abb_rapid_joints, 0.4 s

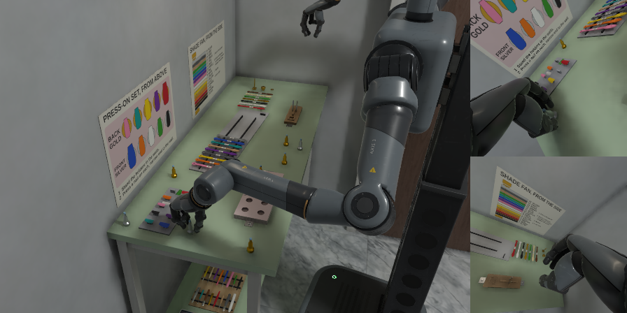R joints 76 132 -78 121 -83 50 -155, 437 -423 353, 0 0 -100, 97 -25 0, 22, tips 17 28 124, 25 66 125, 6 66 124, -13 40 66. L joints -14 47 -3 107 47 -50 -2, 481 419 30, -1 0 -100, -98 20 1, 22, tips 17 -27 123, 25 -66 124, 6 -66 124, -13 -41 67. Torso joints 738. Base. Camera -5 1107 790, 38 -75 -54, -89 -45 0
T_ROB_R: MoveAbsJ [75.9,132.4,-78.3,120.8,-83.3,50.2,-154.8], vmax, fine, tool0;
T_ROB_R: g_MoveTo 21.6;
T_ROB_R: Set_thumb [16.8,27.8,123.6];
T_ROB_R: Set_index [25.2,65.8,124.7];
T_ROB_R: Set_middle [5.6,65.9,124.1];
T_ROB_R: Set_ring [-13.1,40.3,66.3];
T_ROB_L: MoveAbsJ [-13.6,47.4,-2.6,107.0,46.7,-50.4,-2.1], vmax, fine, tool0;
T_ROB_L: g_MoveTo 22.1;
T_ROB_L: Set_thumb [16.8,-27.4,123.5];
T_ROB_L: Set_index [25.2,-65.7,124.4];
T_ROB_L: Set_middle [5.6,-66.2,124.3];
T_ROB_L: Set_ring [-13.1,-40.6,66.9];
Set_torso [738.3];
Set_base [0.0,0.0,0.0];

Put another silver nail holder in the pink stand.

T_ROB_R: g_MoveTo 21.9;
T_ROB_R: Set_thumb [17.0,26.9,123.6];
T_ROB_R: Set_index [25.3,65.8,124.7];
T_ROB_R: Set_middle [5.6,66.0,124.0];
T_ROB_R: Set_ring [-13.3,40.3,66.4];
T_ROB_L: MoveAbsJ [-13.7,47.3,-2.6,107.1,46.6,-50.2,-2.1], vmax, fine, tool0;
T_ROB_L: g_MoveTo 13.8;
T_ROB_L: Set_thumb [16.8,-32.4,123.5];
T_ROB_L: Set_index [25.2,-61.7,124.4];
T_ROB_L: Set_middle [5.6,-62.2,124.3];
T_ROB_L: Set_ring [-13.2,-40.6,67.0];
